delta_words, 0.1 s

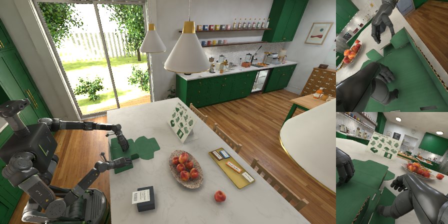R -378 986 784, 15 88 45, 89 -32 33, 64, tips 30 7 124, 21 86 125, 4 86 125, -12 86 122, -28 88 110. L -454 1026 976, 0 100 0, -61 0 79, 26, tips 15 -26 123, 21 -66 124, 4 -68 124, -12 -70 122, -28 -72 109. Base. Camera 1042, -1 53 85, 100 1 0

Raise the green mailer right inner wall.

R right 1 down 2 away 2 tipaway 0 open 2t492499501i500500500m500501500r500500500 L left 2 down 15 tipaway 0 close 2t501496500i500499500m500499501l500499500 B500500500
